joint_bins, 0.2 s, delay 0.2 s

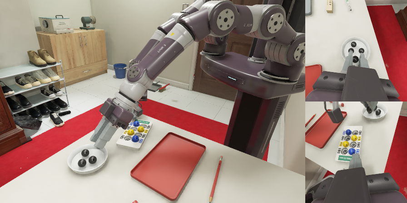R joints -7 36 72 29 77 43 -120, 568 25 808, 30 71 -64, 92 -39 0, 0. L joints -6 59 17 58 -64 16 80, 720 172 839, 64 18 -75, 26 -96 -1, 22. Torso joints 653. Camera 738 619 1193, -34 -82 -46, -93 37 3

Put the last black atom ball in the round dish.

128 128 128 128 128 128 128 0 128 128 128 128 128 128 128 52 128
